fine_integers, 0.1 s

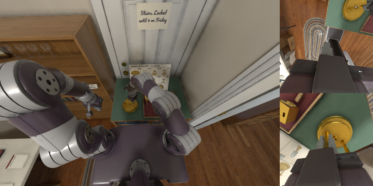R 453 34 80, 0 0 -100, -87 50 0, 17. L 274 244 324, 1 0 -100, 1 -100 0, 0. Base. Camera 18 -25 901, 54 -1 -84, -3 -100 -1
45350,3434,8022,15693,-27197,38,1681,27414,24374,32385,-31412,-138,-191,0,0,0,0

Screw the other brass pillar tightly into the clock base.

45433,3489,8099,15575,-27267,17,2881,27416,24380,32383,-31411,-137,-193,0,9,3,0
